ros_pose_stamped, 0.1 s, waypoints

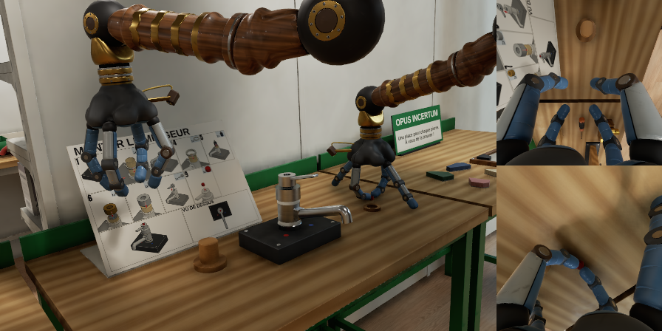R 501 -309 6, 0 0 -100, -18 -98 0, 10, tips 0 -14 163, 145 0 158, 0 15 163, -144 0 159. L 589 387 219, 0 0 -100, -77 -64 0, 65, tips 0 43 179, 43 0 178, 0 -42 179, -43 0 179. Base. Camera -145 758 427, 71 -66 -24, -69 -72 -7
right_pose: {position: {x: 0.5010, y: -0.3091, z: 0.0058}, orientation: {x: -0.996, y: 0.089, z: -0.001, w: 0.000}}
right_gripper: {position: 0.0097}
right_thumb: {thumb_x: 0.0000, thumb_y: -0.0143, thumb_z: 0.1632}
right_index: {index_x: 0.1449, index_y: 0.0001, index_z: 0.1584}
right_middle: {middle_x: -0.0002, middle_y: 0.0150, middle_z: 0.1629}
right_ring: {ring_x: -0.1442, ring_y: 0.0002, ring_z: 0.1593}
left_pose: {position: {x: 0.5888, y: 0.3866, z: 0.2189}, orientation: {x: 0.905, y: -0.425, z: -0.001, w: 0.001}}
left_gripper: {position: 0.0654}
left_thumb: {thumb_x: 0.0000, thumb_y: 0.0426, thumb_z: 0.1792}
left_index: {index_x: 0.0429, index_y: 0.0004, index_z: 0.1785}
left_middle: {middle_x: 0.0001, middle_y: -0.0424, middle_z: 0.1789}
left_ring: {ring_x: -0.0431, ring_y: 0.0002, ring_z: 0.1788}
base: {forward: 0.0000, left: 0.0000, turn_left: 0.000}

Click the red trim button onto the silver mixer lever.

right_pose: {position: {x: 0.5014, y: -0.3095, z: 0.0056}, orientation: {x: -0.997, y: 0.082, z: -0.001, w: -0.002}}
right_gripper: {position: 0.0000}
right_thumb: {thumb_x: 0.0000, thumb_y: -0.0103, thumb_z: 0.1602}
right_index: {index_x: 0.1376, index_y: 0.0001, index_z: 0.1637}
right_middle: {middle_x: -0.0002, middle_y: 0.0090, middle_z: 0.1589}
right_ring: {ring_x: -0.1372, ring_y: 0.0002, ring_z: 0.1653}
left_pose: {position: {x: 0.5891, y: 0.3871, z: 0.2188}, orientation: {x: 0.905, y: -0.425, z: -0.002, w: 0.001}}
left_gripper: {position: 0.0651}
left_index: {index_x: 0.0430, index_y: 0.0004, index_z: 0.1784}
left_middle: {middle_x: -0.0005, middle_y: -0.0417, middle_z: 0.1789}
left_ring: {ring_x: -0.0432, ring_y: -0.0003, ring_z: 0.1789}
base: {forward: 0.0004, left: 0.0000, turn_left: 0.000}
